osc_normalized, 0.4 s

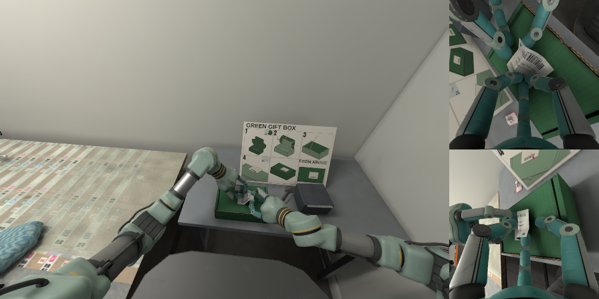R 477 -76 99, 68 50 -54, -45 -29 -84, 29, tips 0 -23 147, 26 15 147, -12 10 146. L 514 -24 86, 4 -59 -81, -94 25 -22, 5, tips 0 10 146, 10 -6 147, -8 -5 146. Base. Head 6 41. Camera 108 7 681, 75 8 -66, 10 -99 0

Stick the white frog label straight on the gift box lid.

[-0.118, -0.122, 0.007, -0.021, 0.067, 0.069, 0.60, 0.000, 0.000, 0.000, 0.000, 0.000, 0.000, -0.002, -0.006, -0.003, 0.000, 0.000, 0.000, 0.000, 0.000, 0.000, 0.81, 0.000, 0.008, 0.005, 0.000, 0.000, 0.000, -0.008, 0.001, 0.004, 0.000, 0.000, 0.000, 0.000, 0.000]
